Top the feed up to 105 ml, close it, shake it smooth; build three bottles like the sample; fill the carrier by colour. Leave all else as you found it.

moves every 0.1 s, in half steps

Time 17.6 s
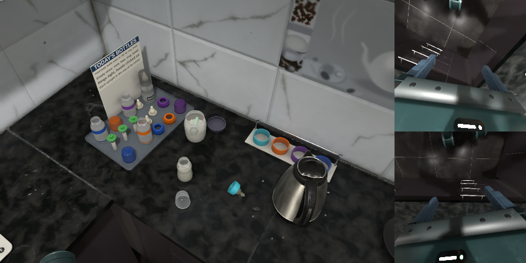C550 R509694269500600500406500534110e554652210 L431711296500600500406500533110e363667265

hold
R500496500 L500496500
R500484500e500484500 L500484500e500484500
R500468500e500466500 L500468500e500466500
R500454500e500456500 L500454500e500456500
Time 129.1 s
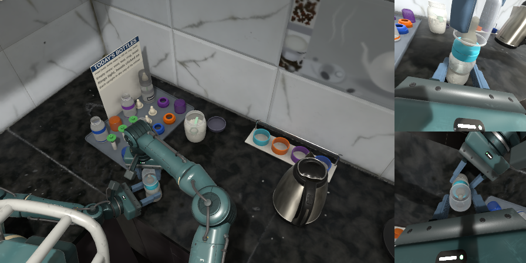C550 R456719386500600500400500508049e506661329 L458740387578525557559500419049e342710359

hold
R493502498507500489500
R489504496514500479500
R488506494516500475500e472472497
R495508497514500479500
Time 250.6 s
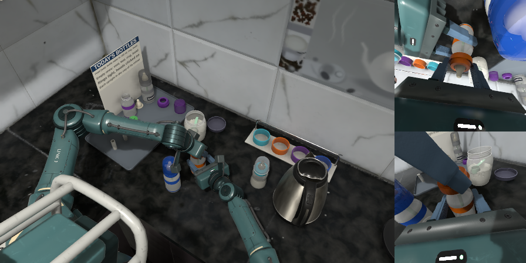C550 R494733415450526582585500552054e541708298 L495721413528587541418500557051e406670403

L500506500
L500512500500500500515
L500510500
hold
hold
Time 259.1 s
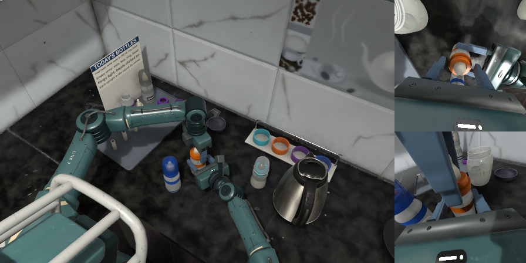C550 R494733415450526582585500552054e540708298 L495725412500600500554500416066e420675402

L500500500500422500500
L500500500498402501500e502492499
L499500498498394501500
L500500500500392500500
L500500500500390500500
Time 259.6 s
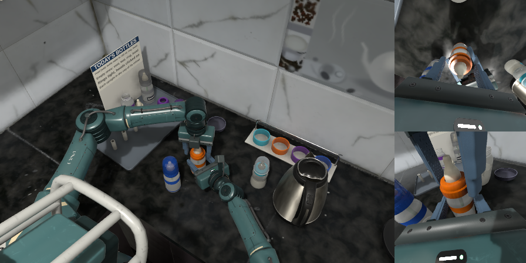C550 R494733415450526582585500552054e541708298 L495725412500600500600500491066e420674402

L500500500498394501500e502494499
L502500499498412501500
L502500499500434500500
L500500500500462500500
L498500501500486500492
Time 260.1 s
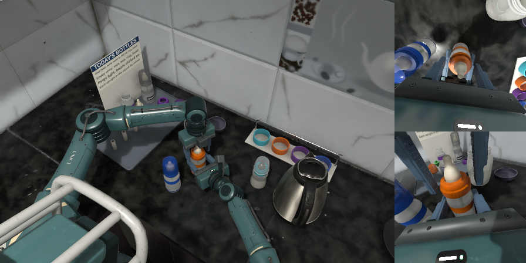C550 R494733415450526582585500552054e541708298 L495725412500600500586500550065e421674402

hold
L500500500500502500492
hold
L500500500500500500492
hold
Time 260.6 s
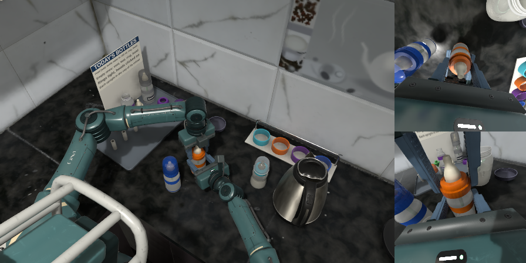C550 R494733415450526582585500552054e541708298 L495725412500600500586500550051e420674402

hold
hold
L500500500500522500492
L500500500500548500500
L500500500500574500500
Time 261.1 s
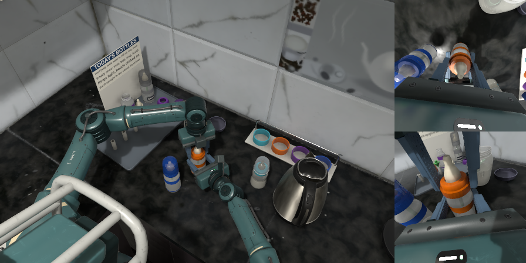C550 R494733415450526582585500552054e541708298 L495725412500600500596500529051e421674402

L500500500500590500500e500498500
L500500500500598500500
L500500500502600499500
L500502500502600499500
L500500500500596500500e497498500
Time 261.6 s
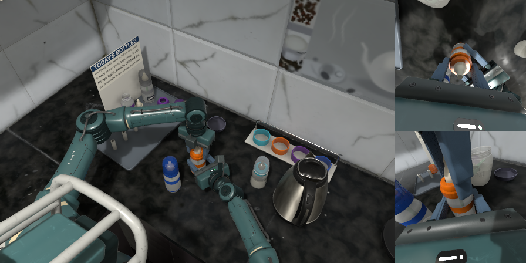C550 R494733415450526582585500552054e540708298 L495725412500600500582500442051e420675402

L500500500500582500500
L500500500500562500500
L500500500500536500500
hold
hold
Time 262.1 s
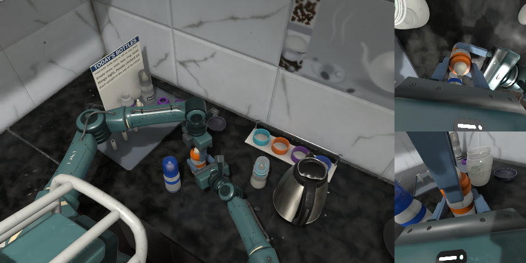C550 R494733416450526583586500552053e540708298 L495725412500600500555500417051e421675402

L500500503502524499500
L500500503502544499500
L500500500501536502500
L498500501501516502500
hold
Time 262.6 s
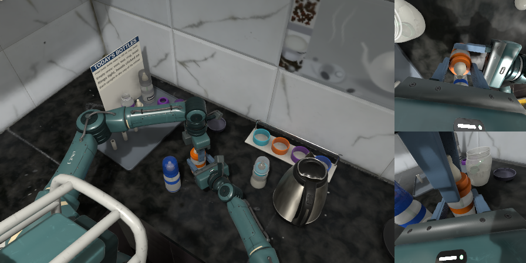C550 R494733416451526583586500551053e540708298 L495725412500600500538500407050e421675402

hold
L498500501501504502516
hold
hold
hold
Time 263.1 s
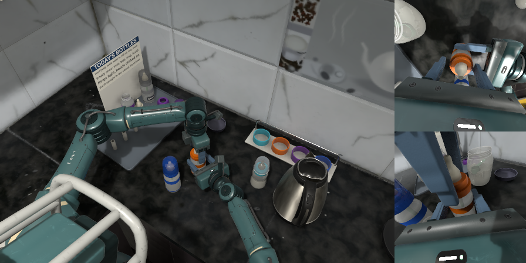C550 R494733415450526582585500552053e540708298 L495725413500600501537501407066e420675402

hold
hold
L499478498
L499454498
L502442499e505472496
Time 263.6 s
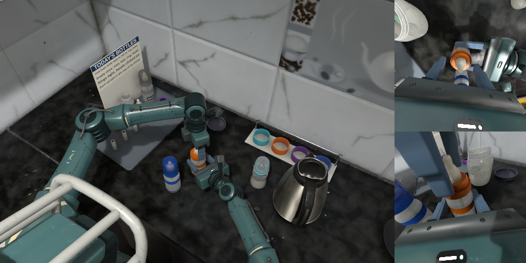C550 R494733415450526582585500552053e540708298 L495719412500600501536501407066e421673402

L500440500e506466495
L497440502500492500500
L489442506501482502500
L474460515503468500500
L455478528504454499500
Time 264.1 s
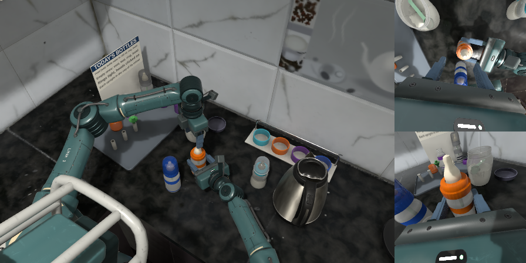C550 R494733415450526582585500552053e541708298 L491705415500600502552502415066e420666401

L442492536507442499500
L439496538507436499500
L440500537509432498500e446496502
L442500536508430497500
L446500532508430497500
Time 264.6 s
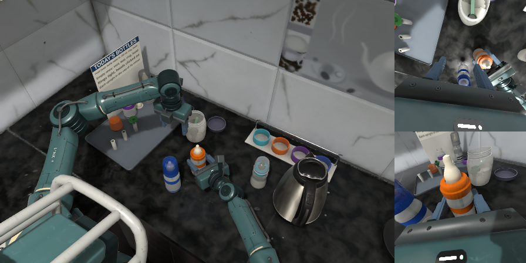C550 R494733415450526582585500552053e541708298 L475704424498600509592505461066e406666402

L448500531509430495500
L451500531509430493500
L452500530509430493500
L452500530509432493500e463502496
L454500529508432491500e465498494
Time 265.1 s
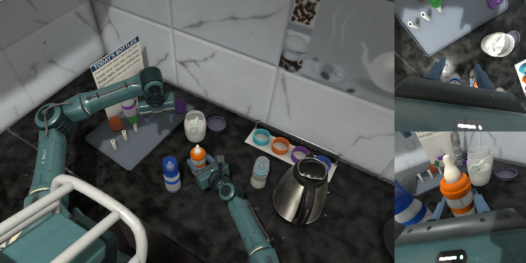C550 R494733415450526582585500552053e541708298 L461704432497599517597499524066e395668401

L455500528509430488500
L455500528509430488500
L455500528510432487500
L455500528510432487500
L457500526510432487500
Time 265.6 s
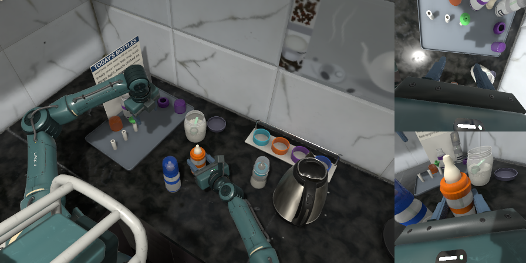C550 R494733415450526582585500552053e541708298 L449704440496597523562484577066e385669399

L457500526510432484500
L457498526512432483500
L455498528512432483500e471500490
L457500526511434481500
L457502526510434480500
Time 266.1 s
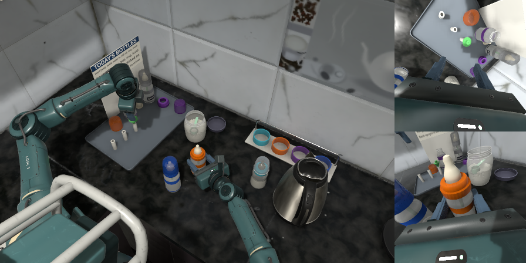C550 R494733415450526582585500552053e541708298 L438704447495595531502469595066e377671397

L455504528511434479500
L454506529511434479500
L455508528513434477500
L455510528511434476500
L454516529511436476500
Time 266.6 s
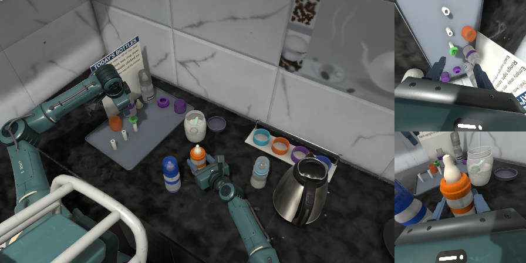C550 R494733415450526582585500552053e541708298 L425706454494592538441466573066e369674393

L454522529513436474500
L455528528512436473500
L458534528513438472500
L461544525513438472500
L466552522513440472500
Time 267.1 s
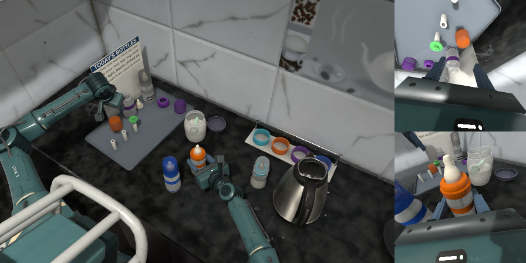C550 R494733415450526582585500552053e541708298 L414716461492589545405480523066e362678389

L472560517510442471500
L480566513512446473500
L488562507510456477500
L497550502506470482500
L498528501504484492500
